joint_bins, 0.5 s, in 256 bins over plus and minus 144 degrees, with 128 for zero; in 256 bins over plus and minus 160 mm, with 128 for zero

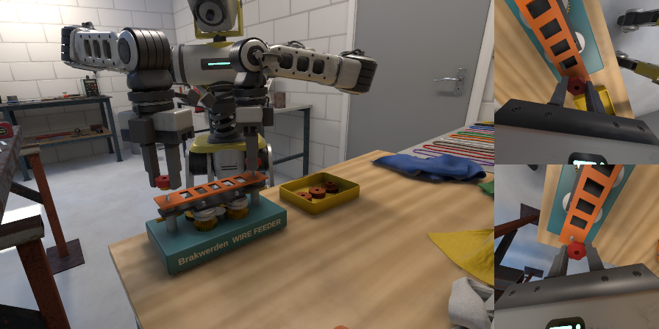R joints 98 15 -103 62 -78 84 -111, 556 -91 152, 0 0 -100, 40 92 1, 32. L joints 80 24 -77 94 81 -100 150, 450 69 142, 0 0 -100, -99 14 0, 32. Torso joints 396. Base. Camera 1008 39 327, -95 3 -32, 5 100 -5

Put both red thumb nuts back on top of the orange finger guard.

128 130 128 132 127 127 98 50 128 128 128 128 128 128 128 0 127 128 128 128
